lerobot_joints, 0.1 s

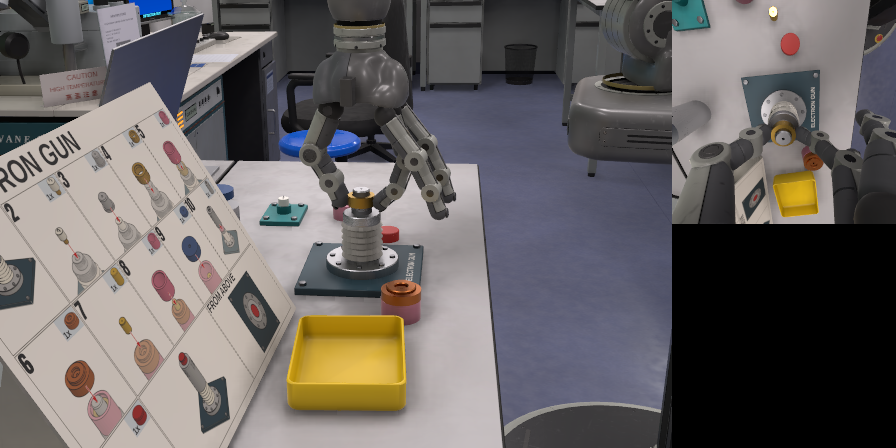R joints -22 42 50 91 -56 74 -122, 389 489 108, 0 0 -100, -100 -4 0, 28, tips 0 -28 176, 30 100 173, 0 24 178, -30 100 174. Torso joints 737. Camera 109 1430 427, 30 -89 -34, -95 -31 -2
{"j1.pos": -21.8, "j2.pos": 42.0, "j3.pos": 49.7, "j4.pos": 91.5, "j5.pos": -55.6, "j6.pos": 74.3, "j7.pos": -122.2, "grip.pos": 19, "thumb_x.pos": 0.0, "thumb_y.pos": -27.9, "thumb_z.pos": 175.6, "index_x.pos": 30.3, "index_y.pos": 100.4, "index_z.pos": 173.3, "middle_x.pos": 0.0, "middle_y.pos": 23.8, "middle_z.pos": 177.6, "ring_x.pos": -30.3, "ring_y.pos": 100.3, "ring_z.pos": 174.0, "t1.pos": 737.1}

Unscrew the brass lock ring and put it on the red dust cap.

{"j1.pos": -20.5, "j2.pos": 43.2, "j3.pos": 52.1, "j4.pos": 91.4, "j5.pos": -57.9, "j6.pos": 75.3, "j7.pos": -136.9, "grip.pos": 9, "thumb_x.pos": 0.0, "thumb_y.pos": -23.8, "thumb_z.pos": 173.9, "index_x.pos": 30.3, "index_y.pos": 100.1, "index_z.pos": 173.2, "middle_x.pos": 0.0, "middle_y.pos": 17.0, "middle_z.pos": 175.5, "ring_x.pos": -30.3, "ring_y.pos": 100.2, "ring_z.pos": 174.1, "t1.pos": 737.1}
